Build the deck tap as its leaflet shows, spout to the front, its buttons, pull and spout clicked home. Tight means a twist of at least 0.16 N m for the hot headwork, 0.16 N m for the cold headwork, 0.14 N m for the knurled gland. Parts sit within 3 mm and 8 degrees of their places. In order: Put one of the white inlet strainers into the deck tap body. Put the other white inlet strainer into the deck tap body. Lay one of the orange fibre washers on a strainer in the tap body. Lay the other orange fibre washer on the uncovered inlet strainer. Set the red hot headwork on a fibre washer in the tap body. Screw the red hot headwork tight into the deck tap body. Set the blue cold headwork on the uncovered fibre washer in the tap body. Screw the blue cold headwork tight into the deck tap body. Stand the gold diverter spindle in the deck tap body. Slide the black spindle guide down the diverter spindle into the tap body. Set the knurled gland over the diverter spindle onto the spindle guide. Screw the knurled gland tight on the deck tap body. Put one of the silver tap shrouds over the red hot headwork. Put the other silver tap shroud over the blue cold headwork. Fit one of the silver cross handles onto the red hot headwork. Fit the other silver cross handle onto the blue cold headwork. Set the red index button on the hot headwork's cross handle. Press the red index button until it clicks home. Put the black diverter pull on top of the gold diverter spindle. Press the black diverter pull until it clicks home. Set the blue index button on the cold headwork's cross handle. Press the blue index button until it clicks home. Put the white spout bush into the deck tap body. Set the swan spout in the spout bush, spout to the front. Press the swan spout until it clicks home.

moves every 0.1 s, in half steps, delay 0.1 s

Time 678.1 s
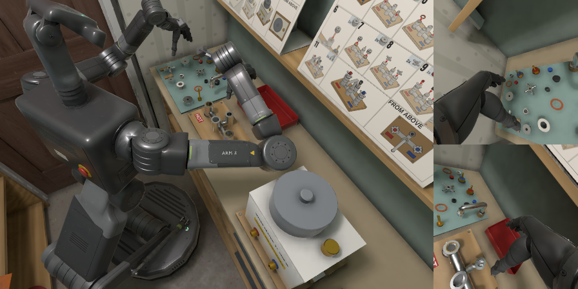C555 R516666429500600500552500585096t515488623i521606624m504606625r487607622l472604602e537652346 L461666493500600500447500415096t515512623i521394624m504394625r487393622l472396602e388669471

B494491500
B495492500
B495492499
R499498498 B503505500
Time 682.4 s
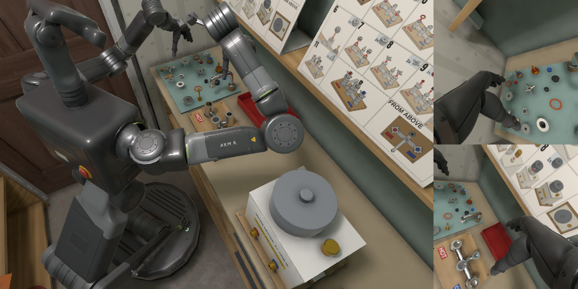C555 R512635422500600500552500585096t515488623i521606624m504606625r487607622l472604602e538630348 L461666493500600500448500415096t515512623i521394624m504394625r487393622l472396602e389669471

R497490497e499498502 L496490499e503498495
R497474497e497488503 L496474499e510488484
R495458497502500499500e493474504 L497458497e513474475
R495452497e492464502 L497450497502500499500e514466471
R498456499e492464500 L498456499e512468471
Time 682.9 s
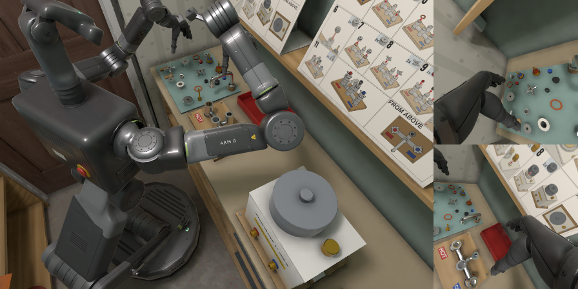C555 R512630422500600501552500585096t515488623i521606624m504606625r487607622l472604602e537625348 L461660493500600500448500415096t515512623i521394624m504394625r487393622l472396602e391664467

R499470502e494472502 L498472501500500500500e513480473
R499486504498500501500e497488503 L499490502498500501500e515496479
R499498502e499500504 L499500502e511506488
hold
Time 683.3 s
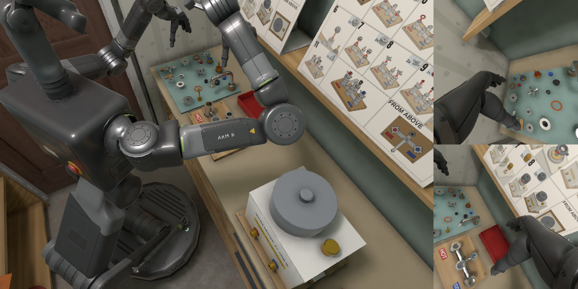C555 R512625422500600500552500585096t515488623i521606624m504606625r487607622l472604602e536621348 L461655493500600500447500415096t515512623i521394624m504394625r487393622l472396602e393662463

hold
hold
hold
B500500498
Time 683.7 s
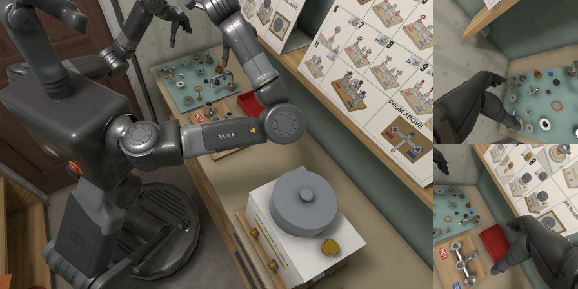C555 R512625422499600500552501585096t515488623i521606624m504606625r487607622l472604602e536622349 L461656493500600500448500415096t515512623i521394624m504394625r487393622l472396602e394663462

B499499490
B497497479
B495495468
B493494459
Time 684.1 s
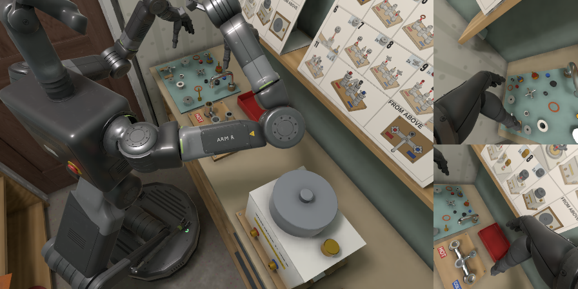C555 R514625419499600499555501584096t515488623i521606624m504606625r487607622l472604602e536622344 L465656491500600500445500417096t515512623i521394624m504394625r487393622l472396602e397663462

B492494449
B491493442
B490492435
B490491429
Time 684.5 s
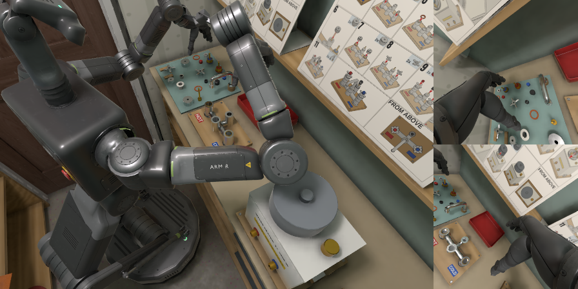C555 R523625393499600500569500573096t515488623i521606624m504606625r487607622l472604602e530622312 L487655472500600500431500427096t515512623i521394624m504394625r487393622l472396602e418663455

B489490425
B488490423
B487490421
B488490421
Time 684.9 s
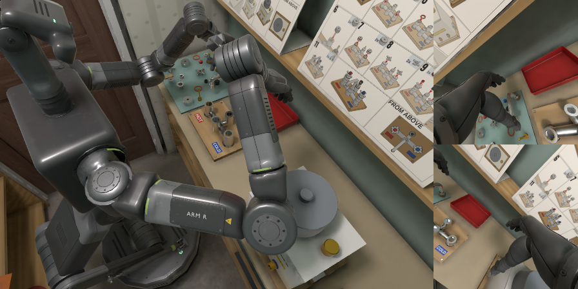C555 R528625363499600500582501558096t515488623i521606624m504606625r487607622l472604602e521622286 L509656448500600500418500442096t515512623i521394624m504394625r487393622l472396602e435663446

B489490423
B489491428
B489492433
B491492439
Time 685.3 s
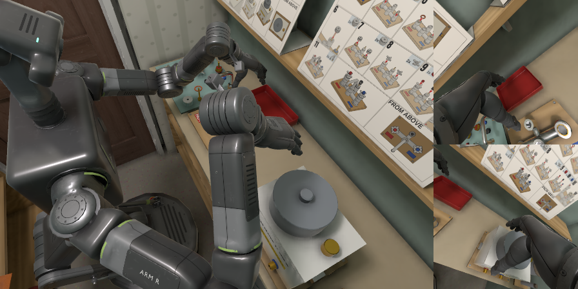C555 R526625327499600500593500537096t515488623i521606624m504606625r487607622l472604602e501622254 L527655414500600500407500463096t515512623i521394624m504394625r487393622l472396602e455663430

B492493446
B493494455
B495496466
B497497477
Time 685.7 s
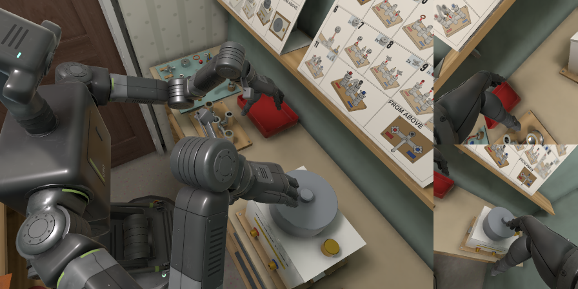C555 R519625303499600500598500521096t515488623i521606624m504606625r487607622l472604602e482622235 L534655388500600500402500479096t515512623i521394624m504394625r487393622l472396602e466663416

B498498487
hold
hold
hold
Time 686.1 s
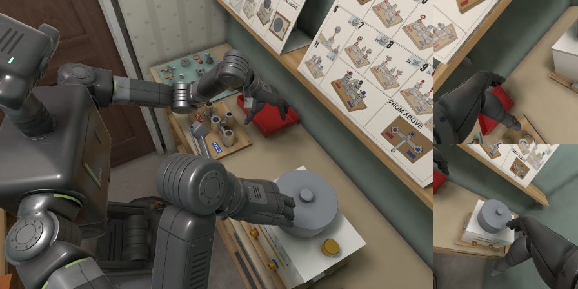C555 R516625296499600500599500517096t515488623i521606624m504606625r487607622l472604602e477622230 L536655381500600500401500483096t515512623i521394624m504394625r487393622l472396602e469663412

hold
hold
hold
Li501500500r500507501l500501500
Li502500500m501500500r500533498l502518507
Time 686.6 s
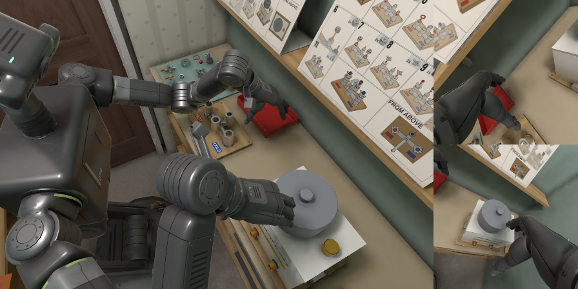C555 R516625296499600500599500517096t515488623i521606624m504606625r487607622l472604602e477622230 L536655381500600500401500483096t515512623i521394624m504394625r487393622l472396602e469663412

Lm502500500r502561474l505549500
Li502500500r502553453l507562474
Lr504528453l505542452
Lr502506474l503514463
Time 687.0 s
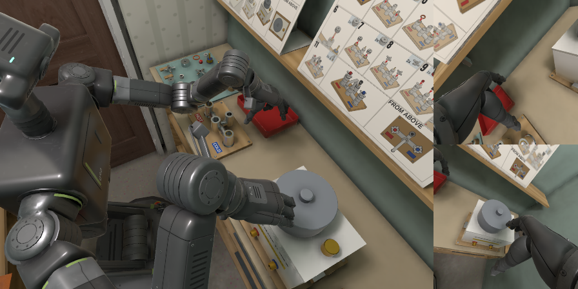C555 R516625296499600500599501517096t515488623i521606624m504606625r487607622l472604602e477622230 L536655381500600500401500483096t515512623i523395624m506394625r489454595l476448600e469663412

Lr500501492l500498483
Lr500500495l500499494
R491498497 L492500509t500495501i500508501m500505500
R479498485e477490478 L484502522t500490501i500514501m500511500e491502532
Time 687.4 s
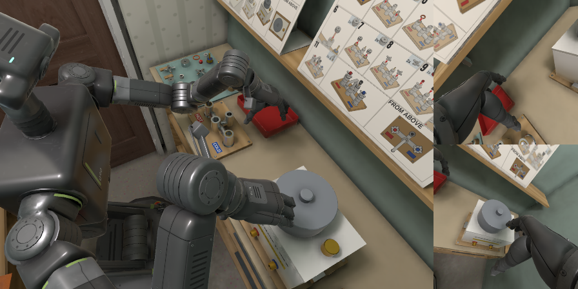C555 R516625296499600500599501517096t515488623i521606624m504606625r487607622l472604602e477622230 L536655381500600500401500483096t515512623i524395624m506394625r490460569l478461561e469663412

R462498470e453482456 L469508543t500489501i500514500m500512500e480500565
R444498452e432482439 L455512564t500487500i500511500m500512500e466498594
R433512445 L443516576t500488500i500512500m500512500e452496611
R435534444 L439518583t500488500i500512500m500512500e438488619
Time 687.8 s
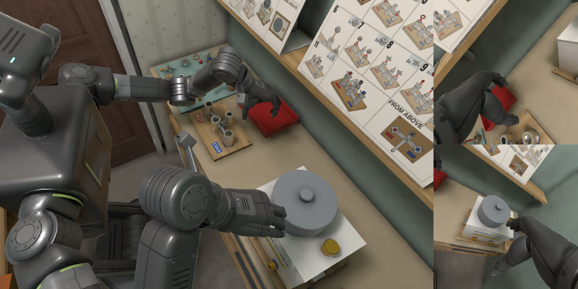C555 R510625290500600500599500517096t515488623i521606624m504606625r487607622l472604602e468619222 L531657389500600501401500483075t515499624i524411625m506407625r490460566l478461559e465663423

R449560455 L438520586t500487500i500512500m500512500e426482621
R469580474 L437522588t500489500i500511500m500512500e419492604
R486588489 L437522588t500490500i500505500m500511500e416506582
R496580499 L437522588t500492500i500504500m500505500
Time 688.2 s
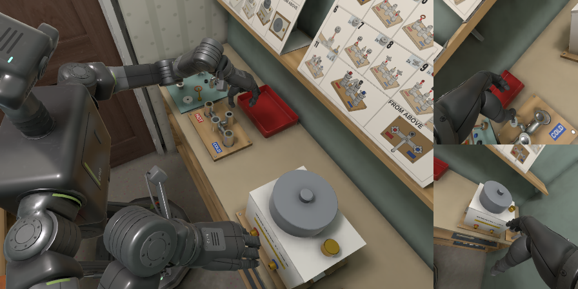C555 R500636281500600500599500517096t515488623i521606624m504606625r487607622l472604602e452624210 L518662406500600501401501483044t515484624i524427625m506423625r490460566l478461559e450661447

R498564501 L437522588500498500500t500497500m500504500
R499546502 L438522586t500501500i500501500m501500500
R498528501 L438522586t500496499i499503499m500504499r500499499
R498512501 L438524586t500499500i500501500m500501500
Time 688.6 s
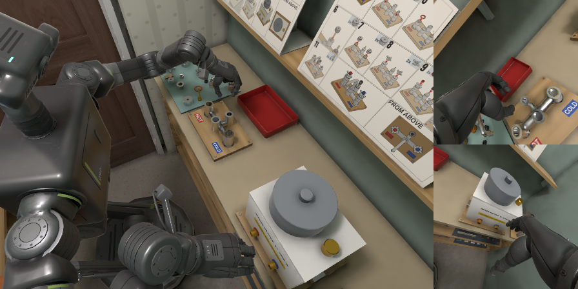C555 R499651281499600500599500517096t515488623i521606624m504606625r487607622l472604602e445627207 L504667425501600500402501482033t515478624i524431625m506430625r490460566l478461559e425663462

L437524588t500497500i500501500m500501500
R500498500 L437524588t500500501i500499500
L439524583i500499500r500500501
L447522573e400474514
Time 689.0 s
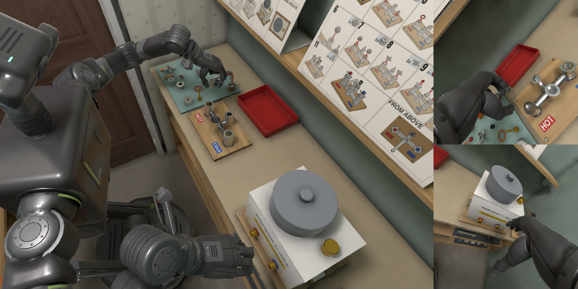C555 R499652281499600500599500517096t515488623i521606624m504606625r487607622l472604602e444627207 L492672441501600500402501482029t515475624i524432625m506431625r490459566l478461559e405658470

L451520567e424518492
L449526572t500500499e434550476
L443528582
L439532587501498502500
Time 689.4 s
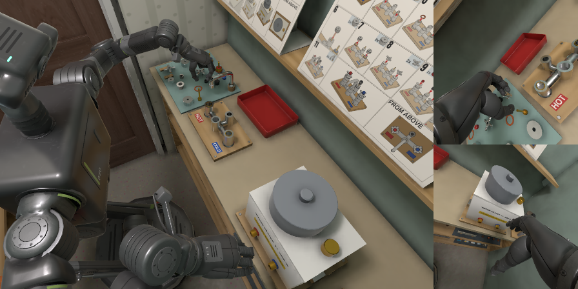C555 R499652281500600500599500517096t515488623i521606624m504606625r487607622l472604602e444627207 L480677457501600500402501483030t515475624i524431625m506431625r490459566l478461559e384662467

L439532587
L439534583
L439536583
L443538580
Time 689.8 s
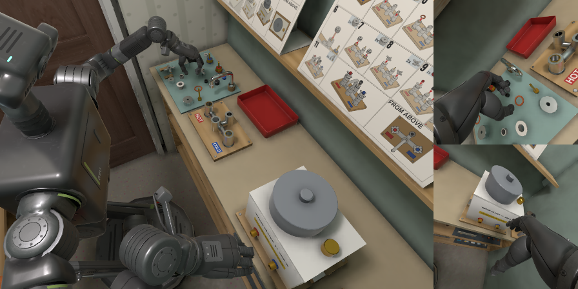C555 R499652281500600500599500517096t515488623i521606624m504606625r487607622l472604602e445627207 L469682473501600500402501482030t515476624i524431625m506431625r490459566l478461559e377670462

L446540577
L453540566
L462538553
L475532535
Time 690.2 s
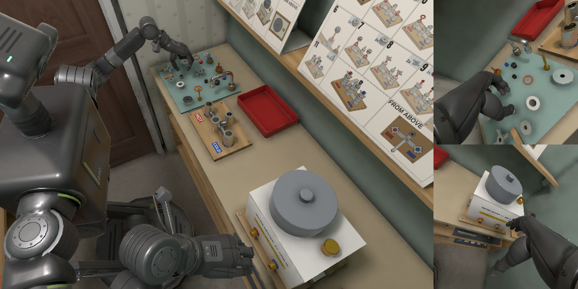C555 R499652281500600500599500517096t515488623i521606624m504606625r487607622l472604602e445627207 L458690488501600500402501482030t515476624i524431625m506431625r490459566l478461559e371675456

L487526519
L496516507
hold
hold
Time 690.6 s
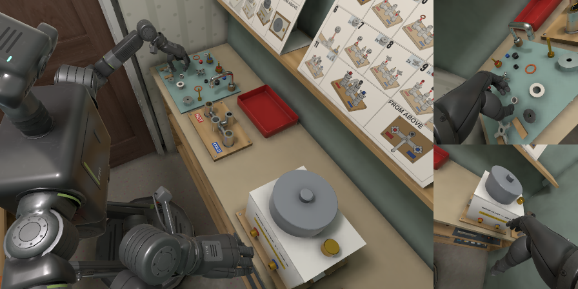C555 R499652281500600500599500517096t515488623i521606624m504606625r487607622l472604602e445627207 L454696494500600500402500482030t515476624i524431625m506431625r490459566l478461559e369677454

hold
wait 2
R504502499 L504498499
R505502496 L506496498
hold
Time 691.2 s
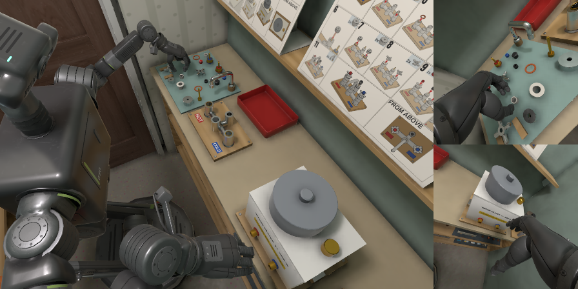C555 R499652281500600500599500517096t515488623i521606624m504606625r487607622l472604602e445627207 L454696494500600500402500482030t515476624i524431625m506431625r490459566l478461559e369677454

hold
hold
L502514499
L502530499
L502540501
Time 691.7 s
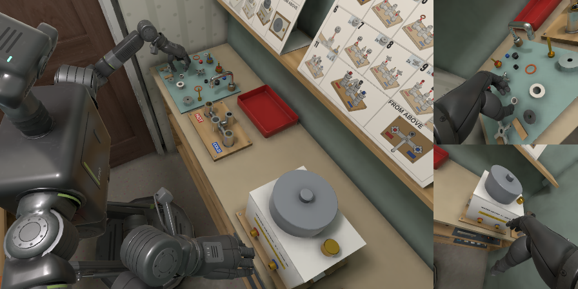C555 R499652280500600500599500517096t515488623i521606624m504606625r487607622l472604602e444627207 L454697493500600500402500482030t515476624i524431625m506431625r490459566l478461559e369677454

L502536501t500498500i500502500m500503500
L502526501t500496500i500504500m500505500
L502518499i500504500m500505500
L502508499t500497500i500505500m500505500
